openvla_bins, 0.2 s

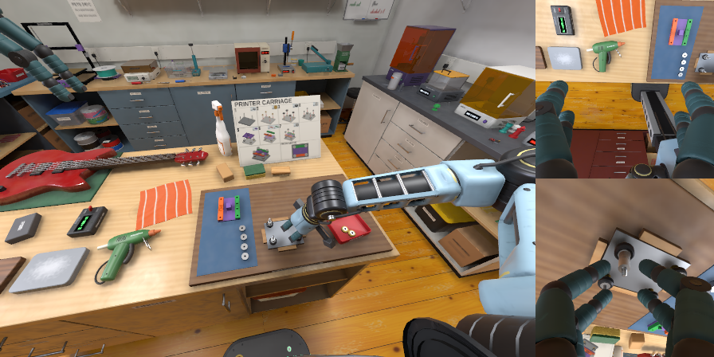R 90 158 566, -18 51 84, -80 42 -42, 28, tips 18 -22 131, 19 22 131, -19 22 131, -19 -22 131. L -372 -132 268, 0 71 71, 98 -12 12, 112, tips 19 66 131, 19 -66 131, -19 -66 131, -19 66 131. Base. Head -10 45. Camera 1448, 0 -70 -71

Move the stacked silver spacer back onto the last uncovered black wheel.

128 129 129 130 133 133 13 128 133 128 128 123 128 128 122 128 128 134 128 128 128 128 128 128 128 255 128 128 128 128 128 128 128 128 128 128 128 128 128 128 128 128 128
